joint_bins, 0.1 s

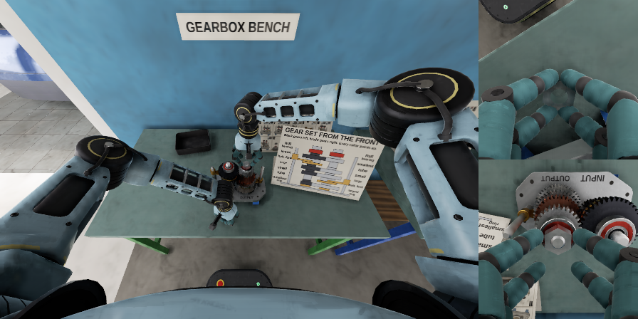R joints 105 11 -119 80 -69 68 151, 504 -28 256, 0 0 -100, 0 100 0, 26, tips 19 -21 131, 19 21 131, -19 21 131, -19 -21 131. L joints 79 16 -126 98 -109 53 151, 358 52 46, 0 0 -100, 50 87 0, 1, tips 19 10 129, 19 -8 131, -19 -8 130, -19 7 131. Torso joints 855. Base. Head 0 52. Camera 131 0 728, 62 0 -78, 0 -100 0

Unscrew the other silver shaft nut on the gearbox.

125 127 127 126 127 126 129 60 128 128 128 128 128 128 128 128 128 128 128 128 122 129 131 124 125 129 126 0 128 128 128 128 128 129 128 128 129 128 127 128 128 128 128 128 128 128
